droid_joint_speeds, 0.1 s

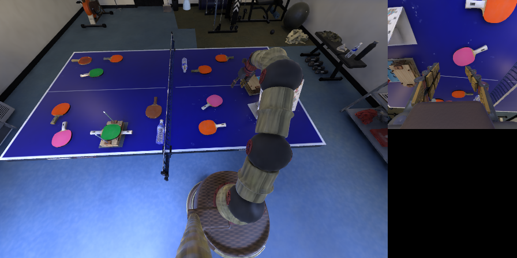R joints 16 37 19 64 12 45 146, 816 -188 336, 31 6 -95, -18 98 0, 68. Torso joints 324. Base. Head -3 60. Camera 47 186 1038, 49 -2 -87, -5 -100 0

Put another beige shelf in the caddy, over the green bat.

[0.00, -0.01, 0.00, 0.01, 0.00, -0.01, 0.00, 0.49, 0.000, 0.083, -0.296, 0.00, 0.00, 0.00]
